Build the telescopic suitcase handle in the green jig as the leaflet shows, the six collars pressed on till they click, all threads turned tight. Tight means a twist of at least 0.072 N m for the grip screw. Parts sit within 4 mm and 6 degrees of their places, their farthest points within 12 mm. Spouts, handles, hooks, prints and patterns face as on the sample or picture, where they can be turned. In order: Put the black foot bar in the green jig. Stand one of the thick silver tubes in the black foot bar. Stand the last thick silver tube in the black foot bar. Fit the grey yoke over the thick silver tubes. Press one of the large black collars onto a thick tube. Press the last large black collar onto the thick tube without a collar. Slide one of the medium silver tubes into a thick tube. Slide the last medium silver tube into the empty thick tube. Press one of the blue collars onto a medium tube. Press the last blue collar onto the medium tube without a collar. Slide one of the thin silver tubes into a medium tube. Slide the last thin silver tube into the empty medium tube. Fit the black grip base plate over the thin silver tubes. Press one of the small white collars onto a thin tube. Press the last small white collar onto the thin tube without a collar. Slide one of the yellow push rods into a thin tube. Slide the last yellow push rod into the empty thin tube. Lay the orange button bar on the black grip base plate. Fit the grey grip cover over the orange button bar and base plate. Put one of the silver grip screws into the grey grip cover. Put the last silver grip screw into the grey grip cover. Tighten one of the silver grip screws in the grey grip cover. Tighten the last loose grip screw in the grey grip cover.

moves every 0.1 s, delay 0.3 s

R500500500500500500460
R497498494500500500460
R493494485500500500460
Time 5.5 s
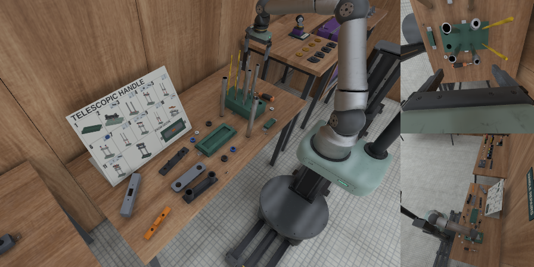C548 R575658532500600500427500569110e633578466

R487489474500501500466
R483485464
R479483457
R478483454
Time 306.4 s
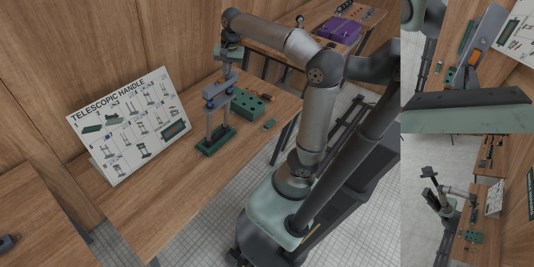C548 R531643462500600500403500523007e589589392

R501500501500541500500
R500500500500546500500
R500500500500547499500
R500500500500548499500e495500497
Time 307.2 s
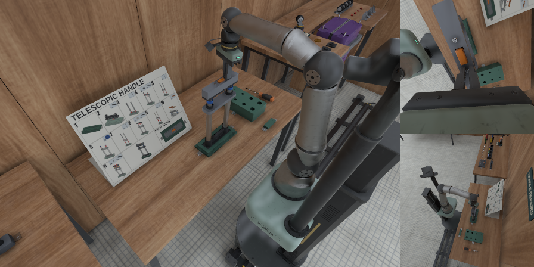C548 R531643462501600500457500590007e587589391

R500500500500548500500
R500500500500548500500
R500500500500547500500
R500500500500547500500e496501497
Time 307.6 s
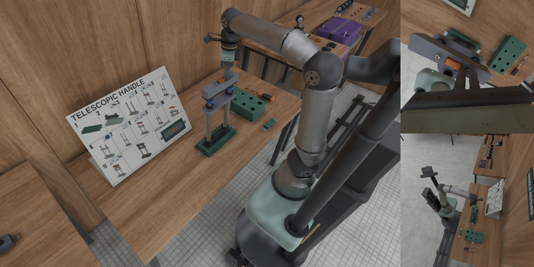C548 R531643462500600500528500596007e587589390

R500501500500543500500
R500504499500532500500
R500508500500523500500
R500511500500519500500
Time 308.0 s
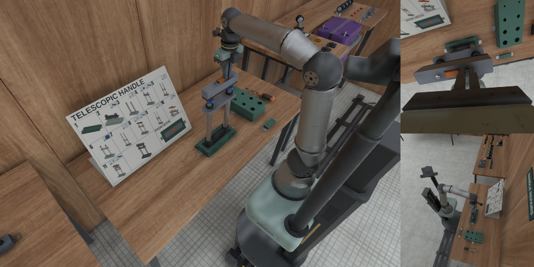C548 R531643462500600500584500554007e586589390

R499513500499520499500
R500513499499524499500
R499513499499528499500
R500513500499529500500
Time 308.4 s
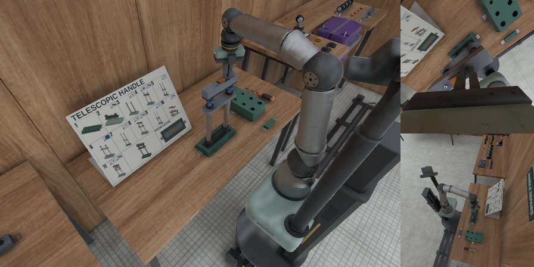C548 R531643462500600501599500516007e586589389

R499513500500529499500
R500513500500530499500e495501496
R499513499499530499500
R499513499499530499500
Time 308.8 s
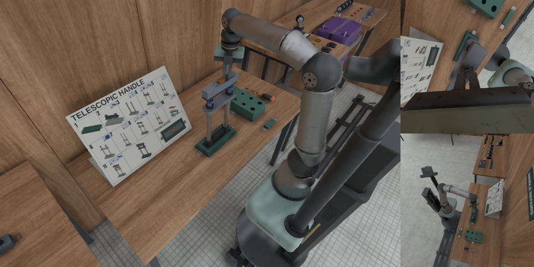C548 R532644462499600500596501471007e585589389

R500513500499530499500
R500513500499530500500
R499513500499530500500
R499513500500530499500
